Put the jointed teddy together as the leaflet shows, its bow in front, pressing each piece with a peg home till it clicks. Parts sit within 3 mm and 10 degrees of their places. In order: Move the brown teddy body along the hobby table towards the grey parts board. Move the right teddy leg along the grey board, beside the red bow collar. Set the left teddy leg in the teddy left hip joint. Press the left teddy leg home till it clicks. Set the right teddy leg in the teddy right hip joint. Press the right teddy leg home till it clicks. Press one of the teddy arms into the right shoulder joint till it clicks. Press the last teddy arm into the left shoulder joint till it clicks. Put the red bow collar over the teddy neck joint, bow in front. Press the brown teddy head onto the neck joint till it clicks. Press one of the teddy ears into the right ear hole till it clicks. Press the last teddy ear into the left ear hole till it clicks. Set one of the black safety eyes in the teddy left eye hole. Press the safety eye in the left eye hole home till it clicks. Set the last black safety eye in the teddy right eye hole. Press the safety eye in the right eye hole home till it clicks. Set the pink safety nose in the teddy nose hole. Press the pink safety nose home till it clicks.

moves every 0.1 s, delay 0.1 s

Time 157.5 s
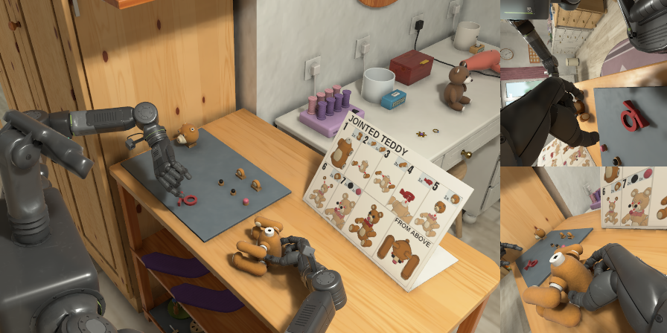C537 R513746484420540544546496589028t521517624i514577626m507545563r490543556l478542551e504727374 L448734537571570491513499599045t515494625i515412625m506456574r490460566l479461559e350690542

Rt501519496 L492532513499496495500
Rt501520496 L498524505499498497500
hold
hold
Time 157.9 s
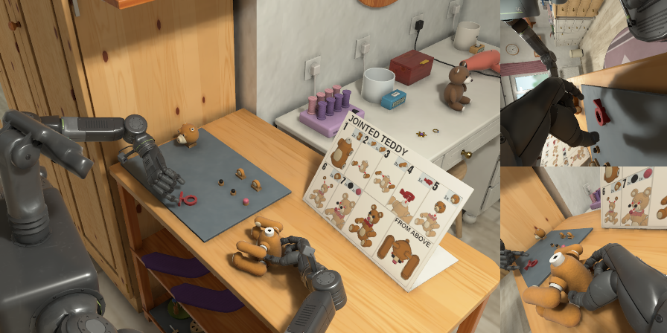C537 R513746484419540544546496589028t521518624i515577626m507545563r490543555l478542551e504727374 L445744543576564494507501600045t515494625i515412625m506456574r490460566l479461559e348691541

L501501499
Rt501521495
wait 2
Rt501520496i502481497
Rt501519496 L502501499
hold
Ri501481497
hold
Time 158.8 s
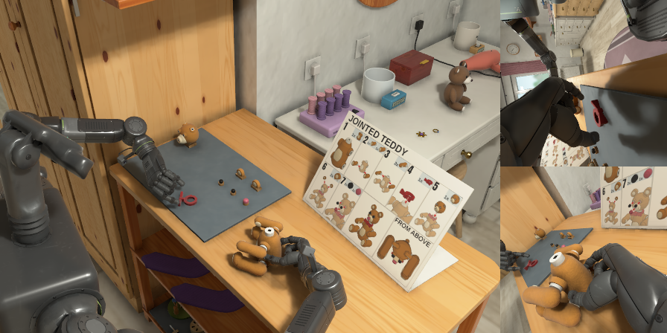C537 R513746484420540544546496589028t521518624i514578626m507545563r490543556l478542551e504727374 L445744542576564494507500600045t515494625i515412625m506456574r490460566l479461559e348691541

hold
Rt501517496i502482497 L502507500
Rt501517497i502483497 L502514500501501500500
Rt501516497 L502516500
Rt501520496i502482497 L502513500500501501500
Rt501523495i502481497 L501508500
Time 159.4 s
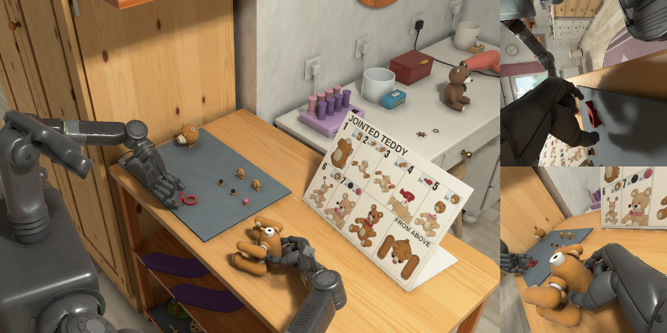C537 R513746484419540544546496589028t521517624i514577626m507545563r490543556l478542551e504727374 L445749542576564494508500600045t515494625i515412625m506456574r490460566l479461559e349692541

Rt501525494i502480496
Rt501522495
Rt501520496 L502501499
Ri502481497
Lt500495500i500506500
Rt501519496i502482497 Lt500490500i500511500
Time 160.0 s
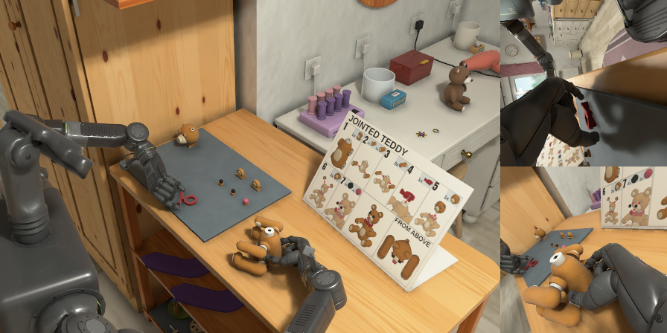C537 R513746484419540544546496589028t521518624i514577626m507545563r490543555l478542551e504727374 L445750542576565493509500600045t515494625i515412625m506456574r490460566l479461559e350693541

Rt501518496 Lt500495500i500506500
Lt500481498i501519498m500500498r500500498l500499498
Ri502483497 Lt500499500i500503500m501500500r500501500l500500501
Rt501520496i502482497 Lt500498500i500504500r500501500l500500501
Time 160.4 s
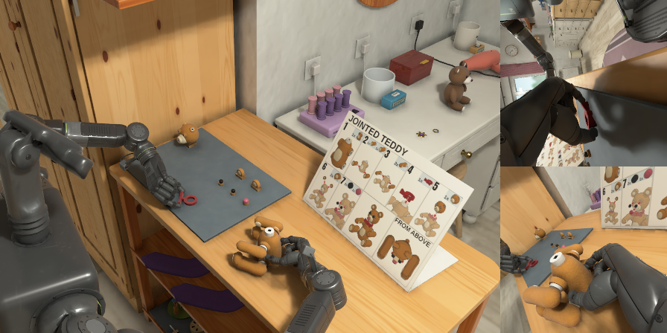C537 R513746484419540544546496589028t521518624i514577626m507545563r490543556l478542551e504727374 L445750542576565493509500600031t515485624i515423625m506456573r490460565l479461558e350693541

Rt501522495i502481497 Lt502481497i502520496m500500499r500500499l500500499
Rt501523495i502480497 Lt503465491i504534490m500500497r500500497
Rt501521495 L502494500l501500497
Rt501520496i502481497 L503481499500501500500t502470493i503529492m500500497r500500497l501499497
Rt501519496 L511470492500503500500t501477496i502523495m500500497r500500497
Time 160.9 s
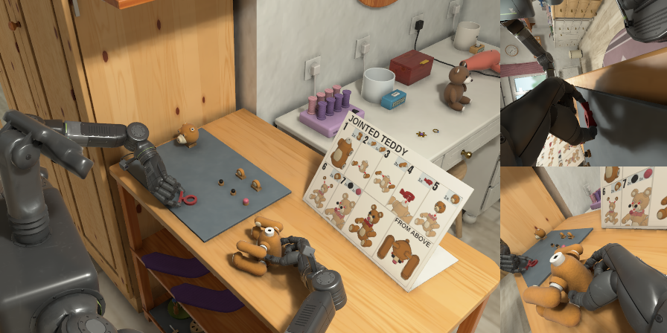C537 R513746484419540544546496589028t521518624i514577626m507545563r490543556l478542551e504727374 L445748542576565493509500600030t516485624i515424625m507456571r490460563l479461557e349692541

Rt501518497i502482497 L522466481500505500500t501484498i502517497m500500497l501500498
Rt501517497i502483497 L533469471500507500500t500488498i502513498m500500497r500500497l500500498e511498504
Rt501516497 L540474466500508500500t500491499i501510499m500500497l500500498e519500506
L543479464500508500500t500493499i501508499m500500497r500499497l500500498
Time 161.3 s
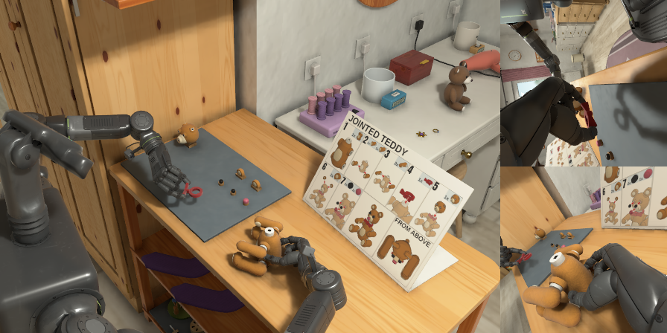C537 R513746484420540544546496589028t521518624i514577626m507545563r490543555l478542551e504727374 L454735534575565488516500599031t515486624i515424625m507456567r490460560l479460554e357692544

Rt501519496 L544483462500507500500t500494499i500506499m500499498r500499499l500499499
Rt501521495i502482497 L543484462500507499500t500495500i501505500m500499500r500498500l500499500
L544483462500507499500t500493499i500507499m500500502
L544484462500507500500t500488499i501511499m500500501e536500502
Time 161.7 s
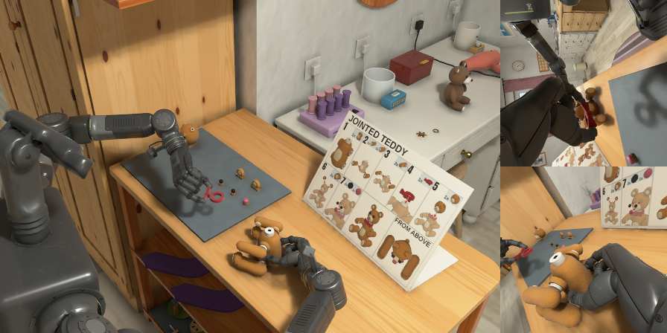C537 R513746484419540544546496589028t521518624i514577626m507545563r490543556l478542551e504727374 L470727519574564480526500596032t515486624i515423626m507455565r490459558l479459553e374696546

Rt500519496 L544484462500507500500t500487499i501513498m500500499r499499499l500500499e538497500
L544485462500507500500i501512498m500500497r499499498l500499499e539497497
L544486462500507499500t500490499i501511498m500500497l500499498e540498494
L544491462500507499500t501492499i501509499e539498492
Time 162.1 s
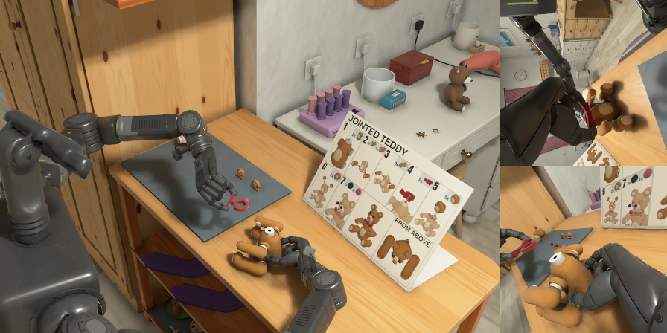C537 R513746484419540544546496589028t521518624i515577626m507545563r490543556l478542551e504727374 L488721503571564473536499593031t515486625i515424625m507456564r490458557l478459552e396695544

L541499465500507499500t501493499i501507499m500499500
L532510473500506500500m500500501r500500501l501501501
L519519485500504500500t500492499i501508499m500500502
L508520495t500489499i501510499m500500501
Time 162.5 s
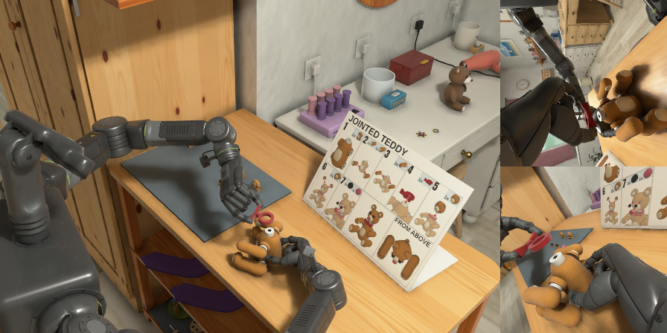C537 R513746484419540544546496589028t521518624i515577626m507545563r490543555l478542551e504727374 L502721490569564466544499590032t515486624i515424625m507455564r490458557l478459552e412697539

L503512499t500487499i501511499m500500499r500499499l500500499
Lt501487499l500499499
Lt501489499i501511498r500499498
Lt501492499i501510498
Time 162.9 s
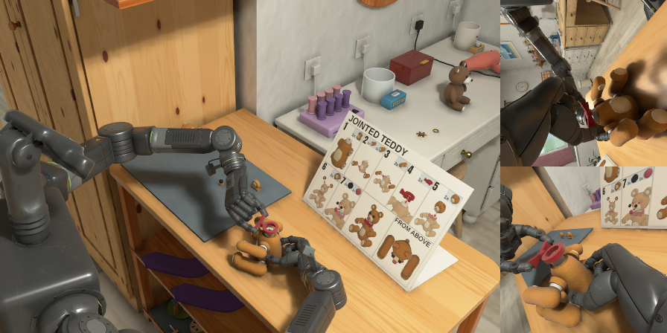C537 R513746484419540544546496589028t521518624i515577626m507545563r490543556l478542551e504727374 L502725489569564466545499589031t515485624i515423626m507455563r490457557l478459551e412698538

Lt501495500i501507499m500500501r500501500l500500501
L501502500498501499500t500495500i501505500m500500502r500501502l501501502
L500503501496502499500t500491499i501508499
Lt500486498i501512498r500500501l501500500
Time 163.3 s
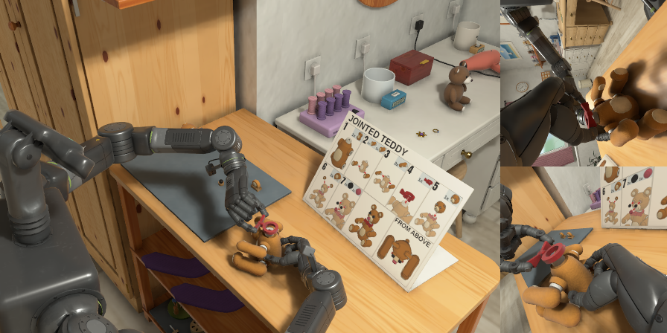C537 R513746484419540544546496589028t521518624i515577626m507545563r490543555l478542551e504727374 L502725489569563464546500589032t515487625i515423626m507456565r490458558l478459552e411700538

L502503500m500500499r500499499
L502504499t501489499i501511498r500499498l500499499
L502505500t501490499m500500498l500500499
L502506500t501491499i501510499
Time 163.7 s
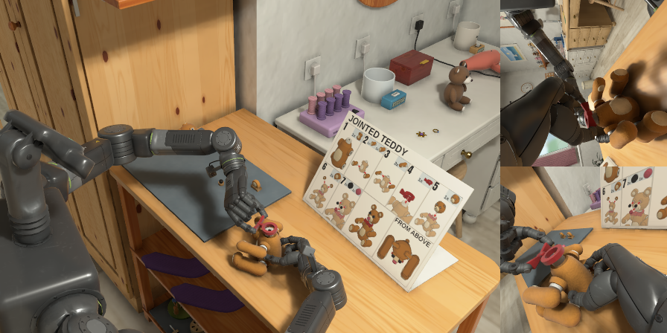C537 R513746484419540544546496589028t521518624i515577626m507545563r490543555l478542551e504727374 L502726489569562463546502589031t515486624i515424625m507455564r490457557l479458552e411700538

L502507500
L502508500t500490499
L502508500
L502506500
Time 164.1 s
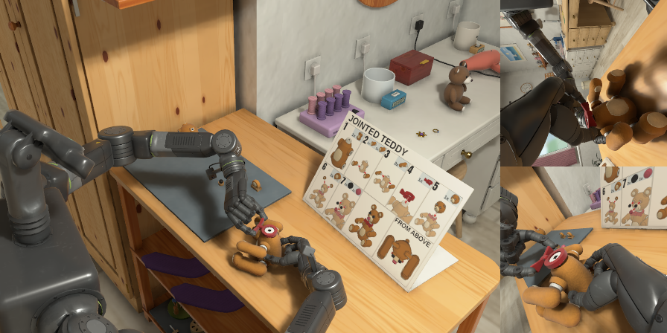C537 R513746484419540544546496589028t521518624i515577626m507545563r490543556l478542551e504727374 L502728489569562463546502589032t515486624i515424626m507455563r490457556l478459551e411702538

Lt500492499i500509499
Li501508499m500500501
Lt501493500r500500501l500500501
Li501507499m500500502r500501501
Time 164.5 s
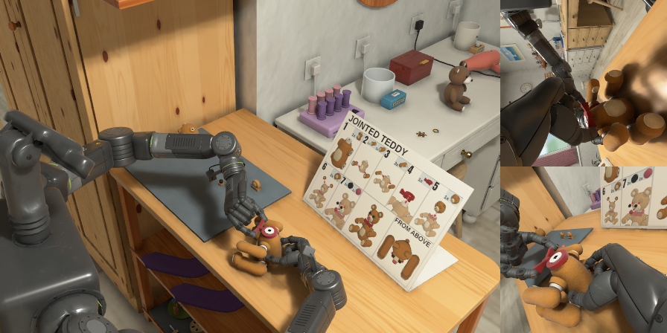C537 R513746484419540544546496589028t521518624i515577626m507545563r490543556l478542551e504727374 L502729489569562463546502589032t515486624i515424626m507456563r490457556l478459551e411702538

Lt501497500i500504500m500500501
Lt500499500i499500500m500500499r500500499l500500499
Lt500501500i500499500
Lt500501500i500498500
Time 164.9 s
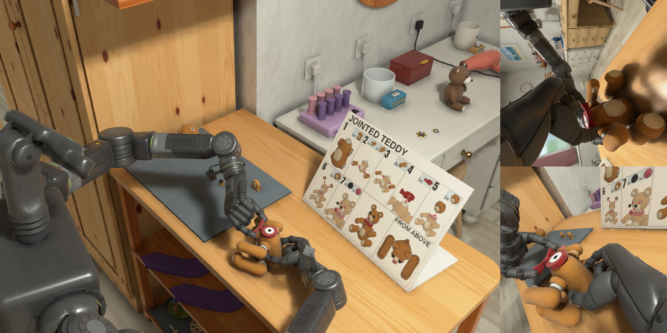C537 R513746484419540544546496589028t521518624i515577626m507545563r490543555l478542551e504727374 L502729489569562463546502589033t515487625i515423626m507455564r490458557l478459552e411702538

Lt500502500i500498500
Lt500503500i500497500
Lt500507500i500491500m500501504r500501504l501501503
Lt500505500i500492500m500501507
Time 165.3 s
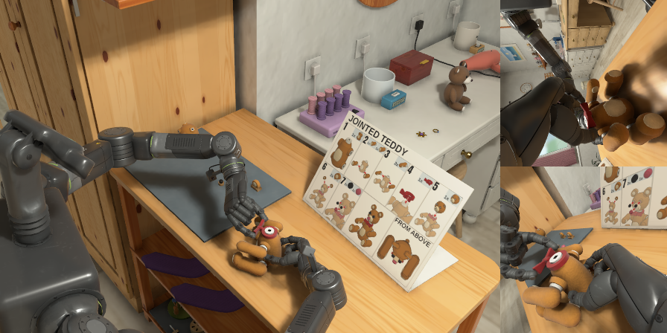C537 R513746484419540544546496589028t521518624i515577626m507545563r490543556l478542551e504727374 L502729489569562463546502589037t515490625i515420626m507456563r490458556l478459551e411702538

Lt500503500i500495500m500501507r500503505l501502506
Lm500500506r500501505
L499498502m500500504r500501505l500500503
L492492506t500499500m500500503r500499503l500500502e478493510
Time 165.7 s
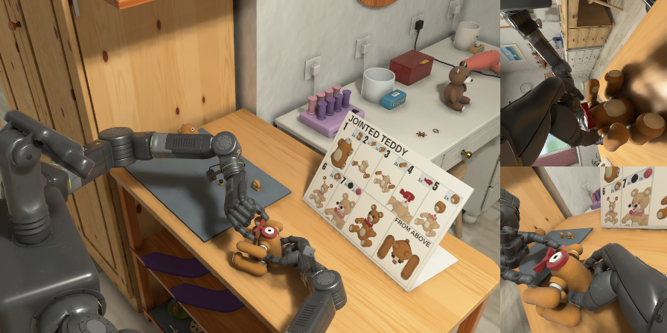C537 R513746484419540544546496589028t521518624i515577626m507545563r490543556l478542551e504727374 L502729489569562463546502589044t515494625i515413626m507457572r490460563l479461557e411702538

L486485509r500500502l500500502e472490513
L482481511e470490513
L486485509e473492511
L494492505
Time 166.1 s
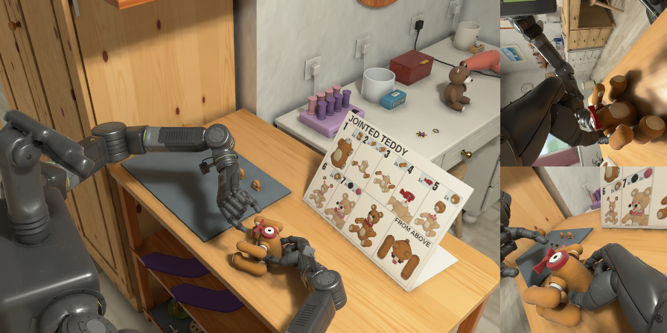C537 R513746484419540544546496589028t521518624i515577626m507545563r490543555l478542551e504727374 L495722493569562463546502589043t515493625i515413626m507457574r490460566l478461559e404698541

hold
hold
L502501500
L501501502500499501500t500505500i500495500
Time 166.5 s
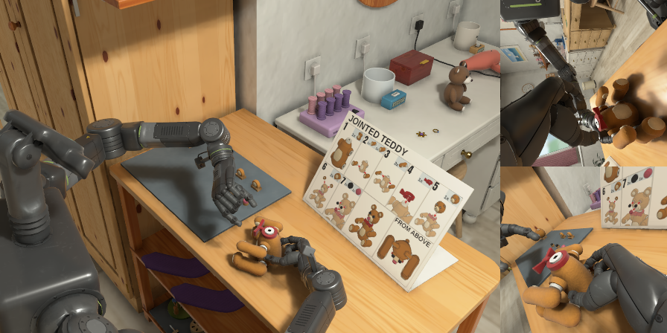C537 R513746484419540544546496589028t521518624i515577626m507545563r490543556l478542551e504727374 L494721493569562463546502589043t515493625i515413626m507457574r490460566l478461559e404697542

L497501510501496502500t500509500i500491500
L493502521502492503500
L487502532504488504500
L484502539505485506500
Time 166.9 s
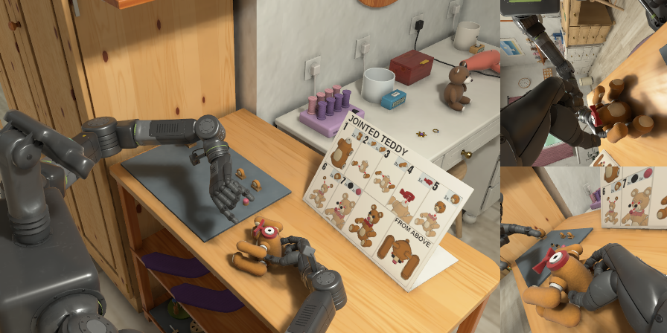C537 R513746484419540544546496589028t521518624i515577626m507545563r490543555l478542551e504727374 L491721501570566471537501593056t515502625i515405626m507457574r490460566l478461559e398696544

L482502543506483506500e454485510
L482502544506482507500
L482502544506482507500
L482501545505482507500
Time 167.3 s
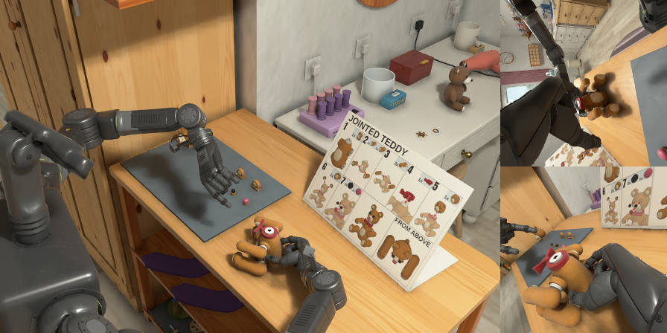C537 R513746484419540544546496589028t521518624i515577626m507545563r490543555l478542551e504727374 L483722520568573494514495599057t515502625i515404626m507457574r490460566l478461559e385691546

L482501545506482507500
L482500545506482507500
L482501544506482507500e466489499
L482501545506482507500
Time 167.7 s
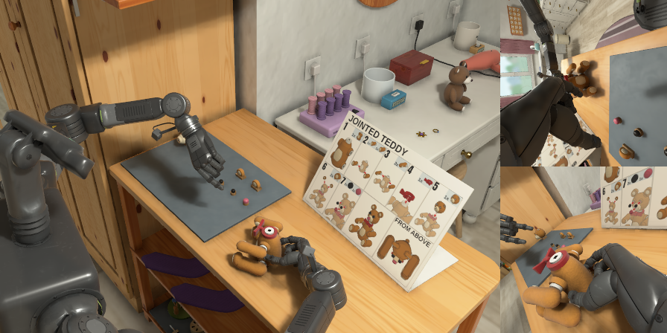C537 R513746484419540544546496589028t521518624i515577626m507545563r490543555l478542551e504727374 L474722539560579516490488599057t515502625i515404626m507457574r490460566l478461559e375688547

L482501545506482507500
L482501545506483507500
L483501545506483507500
L483501545506482507500
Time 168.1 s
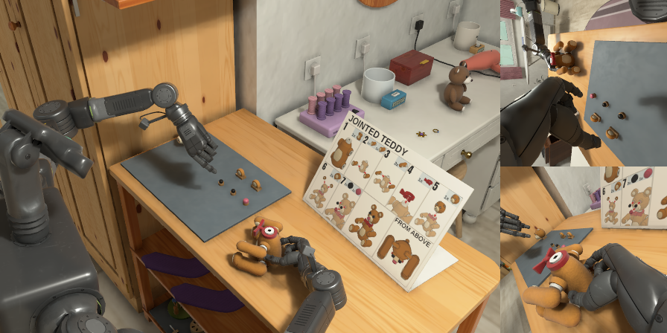C537 R513746484419540544546496589028t521518624i515577626m507545563r490543555l478542551e504727374 L466722558546582535468478592057t515502625i515404626m507457574r490460566l478461559e370686546

L484502545506482507500
L483502546506482507500
L484503546506482507500e487494498
L484503546507482507500
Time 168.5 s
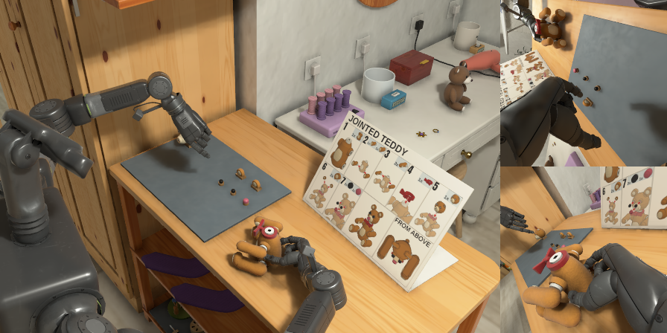C537 R513746484419540544546496589028t521518624i515577626m507545563r490543555l478542551e504727374 L458722577527582551449468579057t515502625i515404626m507457574r490460566l478461559e368684546

L485505546507482507500
L485508545506483507500
L486512544506483506500
L489516540506484506500
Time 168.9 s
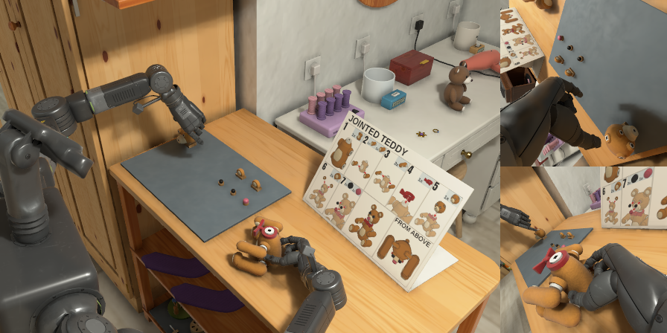C537 R513746484419540544546496589028t521518624i515577626m507545563r490543556l478542551e504727374 L450725596506579562435456562057t515502625i515404626m507457574r490460566l478461559e371683546

L494519532505487505500
L498519523503491503500
L500514512502496502500
hold
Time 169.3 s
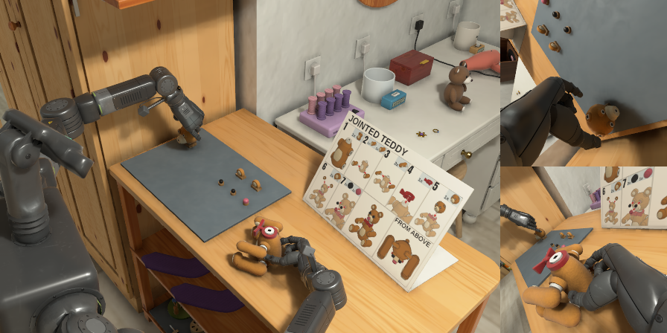C537 R513746484419540544546496589028t521518624i515577626m507545563r490543556l478542551e504727374 L447731606493576565429450550057t515502625i515404626m507457574r490460566l478461559e376685547

hold
hold
L502507505
L502513511501500499500
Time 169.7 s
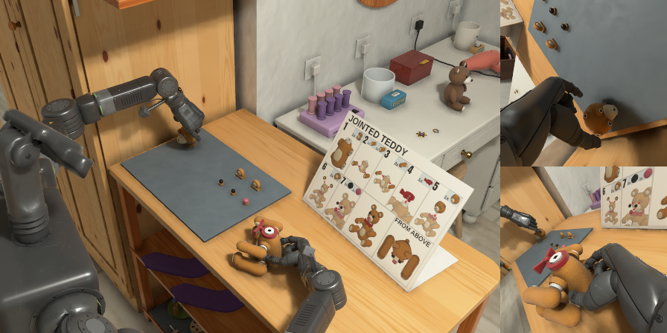C537 R513746484419540544546496589028t521518624i515577626m507545563r490543555l478542551e504727374 L447732607493575565429450550057t515502625i515404626m507457574r490460566l478461559e376685547

L502518514
L501518513
L501514510
L501510506
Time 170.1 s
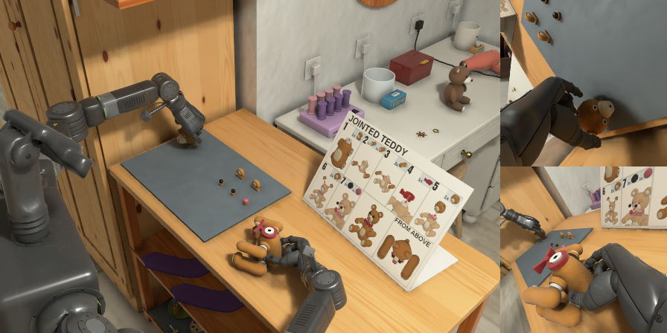C537 R513746484419540544546496589028t521518624i515577626m507545563r490543556l478542551e504727374 L447738612494575566429450550057t515502625i515404626m507457574r490460566l478461559e379688547

L501505503
hold
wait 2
Lt500496500i500504500
Lt500490500i500509500
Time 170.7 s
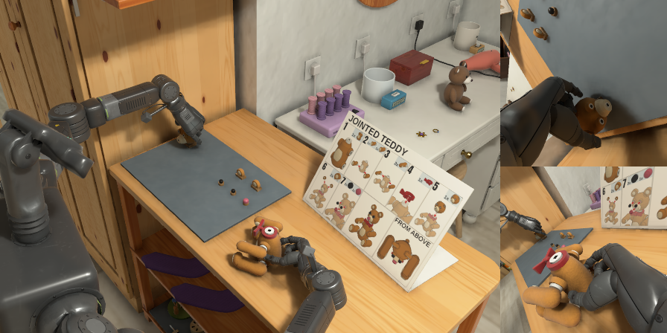C537 R513746484419540544546496589028t521518624i515577626m507545563r490543555l478542551e504727374 L447739613494575566429450550056t515501625i515405626m507457574r490460566l478461559e379688547

Lt500490500i500510500
Lt500490500i500509500
Lt500494500
Lt501477497i502523497m500500498r500500498l501500498
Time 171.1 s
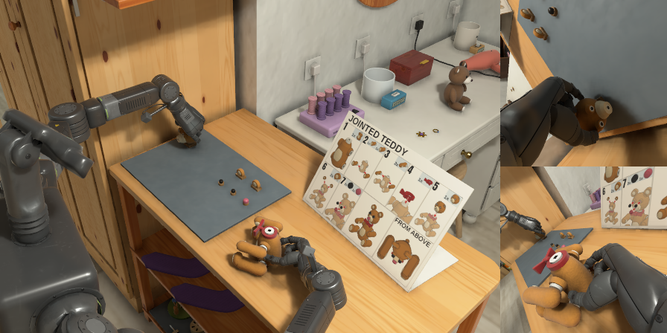C537 R513746484419540544546496589028t521518624i515577626m507545563r490543555l478542551e504727374 L447739613494575566429450550042t515492625i515414626m507457574r490460566l478461559e379688547

Lt503460491i504539491m500500497r500500497
Lt504455488i505544487m500500497l501500497
L502494498t504453486i506547485m500500497r500500497
L503482496500502501500t504453485m500500497r500500497l500500498e490491500
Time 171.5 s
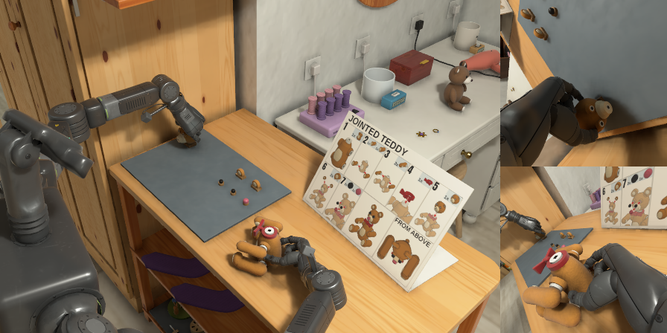C537 R513746484419540544546496589028t521518624i515577626m507545563r490543555l478542551e504727374 L447739613494575566429450550037t515489625i513417625m507457570r490460563l479461556e379688547

L508471487500505500500t503458488i507541488m500500497l500500498
L514469472500509500500t502468492i506533492m500500497r500500497l500499498
L520474459499512500500t501477496i504525496m500500497l501499498
L524480452499513501500t500485498i501517498m500500497r500499497l500499498
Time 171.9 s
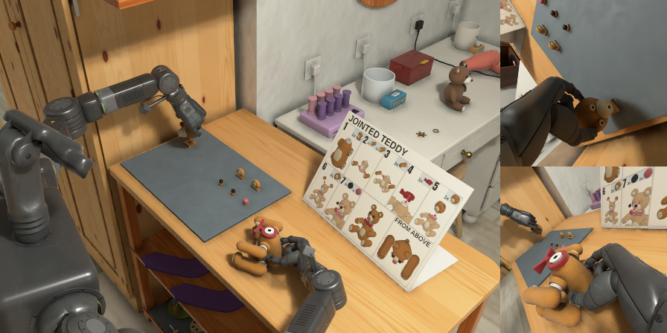C537 R513746484419540544546496589028t521518624i515577626m507545563r490543555l478542551e504727374 L451727603501575566435450557035t514487625i516418625m507457567r490460559l479460554e376684547

L526485448499513501500t501489499i500512499m500500497l500499498
L527488446500513500500t501492499i501509499m500499498e490496500
L526490447499513500500t501494500i501507500r499499499l500499499e490496499
L525491447499513500500t501492499i501508499m500499500r499498499e496497500
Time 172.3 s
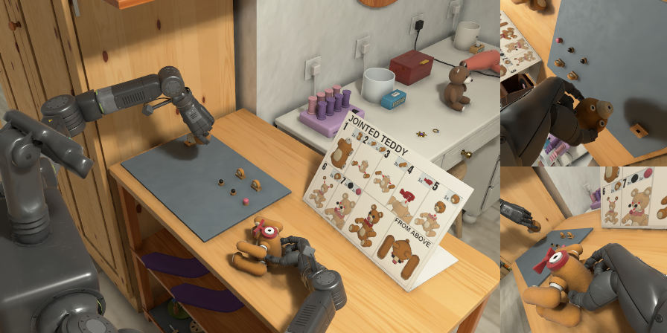C537 R513746484419540544546496589028t521518624i515577626m507545563r490543555l478542551e504727374 L462721582513575565446450568037t515489624i515417625m507456564r490459557l479459552e377682547

L526491447499513500500t501487499i501514499e499498500
L526492447499513501500t501478497i501521497r500499500e502498500
L527491447499513501500t501474496i502525496e506497500
L527492447500514500500i502525496m500500499r500499499e507496499
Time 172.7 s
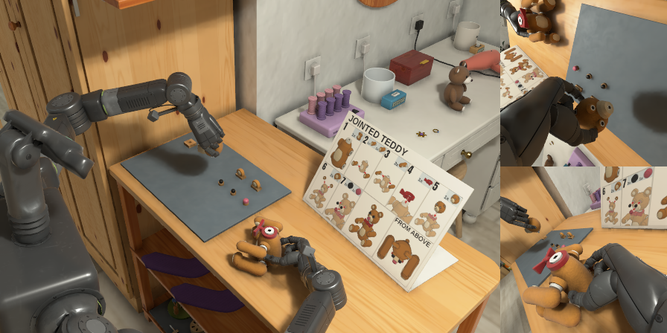C537 R513746484419540544546496589028t521518624i515577626m507545563r490543556l478542551e504727374 L472717561524575561460450577036t515488624i515419625m507456564r490458557l478458552e383680547

L526492447500514500500t502476496i503523496
L526491448499513500500t502478497i502521497l500500499
L526493447499513500500t502480497i502519497
L527492447499513500500t501482498i501517498m500499500
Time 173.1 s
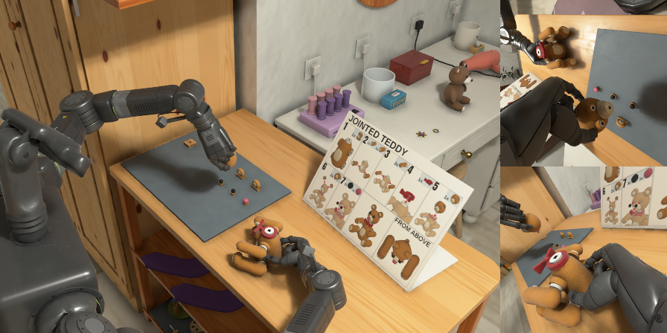C537 R513746484419540544546496589028t521518624i515577626m507545563r490543555l478542551e504726374 L482713539535575555475451583036t515488625i515419625m507456563r490457556l478458551e393679545

L527492448500513500500t501483498i501516498e518493496
L527492448500513500500t501484498i501515498e519492495
L526492448499513500500e521493493
L527492447499514500500t501485498e523494491
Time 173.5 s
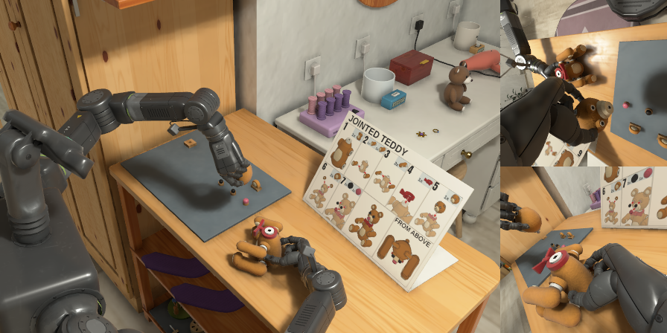C537 R513746484419540544546496589028t521518624i515577626m507545563r490543555l478542551e504727374 L492710518545576548491451586037t515488625i515418625m507455563r490457556l478458551e407676541

L527493447499514500500e524494489
L527496447500513500500e526496487
L526499449500513500500e523497487
L525506452500513500500
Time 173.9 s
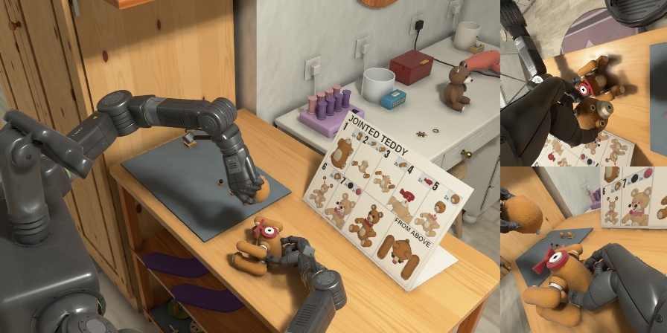C537 R513746484419540544546496589028t521518624i515577626m507545563r490543555l478542551e504727374 L503707496553576539507451587037t515489624i515419625m507455563r490457556l478458551e422674533

L520513463499510500500
L513521477499507500500
L506520490500504500500i502514499
L503512496
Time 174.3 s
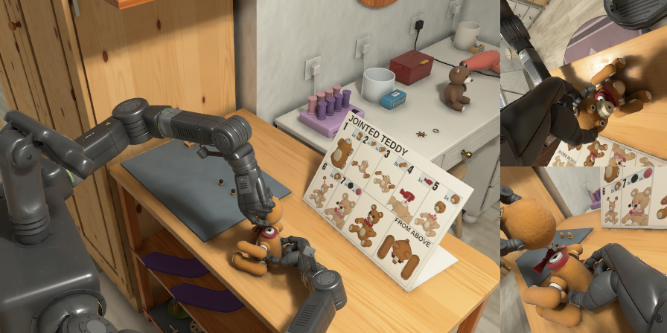C537 R513746484419540544546496589028t521518624i515577626m507545563r490543555l478542551e504727374 L508714485556576532516451586037t515489624i515419625m507455563r490457556l478458551e429677529

L502503499500501500500
Lt501484498i501516498
L502501500t501483498i501518498
L502502500499499499500t501482498
